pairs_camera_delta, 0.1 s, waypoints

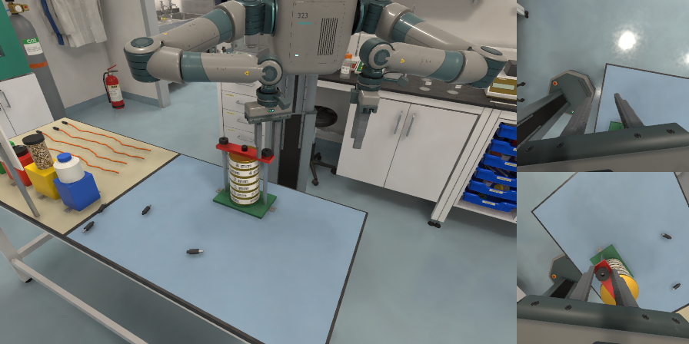R 25 -62 934, -2 82 58, -94 18 -28, 40. L 308 -102 932, -1 82 58, -15 57 -81, 56. Base. Camera 712, 2 -82 -57

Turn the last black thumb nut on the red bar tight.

R: position x=+0 y=+0 z=+0 rotation rx=+0.0 ry=-0.2 rz=-0.2 | L: position x=+0 y=+0 z=+0 rotation rx=+0.1 ry=-0.2 rz=+0.8 | base forward=+0 left=+0 turn_left=+0.1
